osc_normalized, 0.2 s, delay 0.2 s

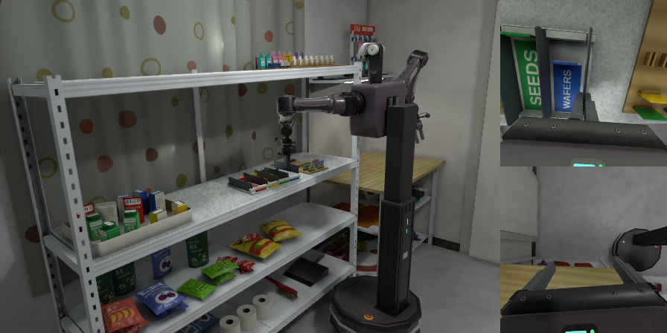R 72 -590 126, -29 -9 -95, -20 98 -4, 110. L 435 281 69, 0 0 -100, -1 -100 0, 3. Base. Camera -1055 1798 633, 74 -62 -26, -65 -76 -5

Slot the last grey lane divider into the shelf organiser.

[-0.004, -0.001, 0.000, 0.000, 0.000, 0.000, -1.00, -0.002, -0.006, -0.062, 0.000, 0.000, 0.000, 1.00, 0.000, 0.000, 0.000]
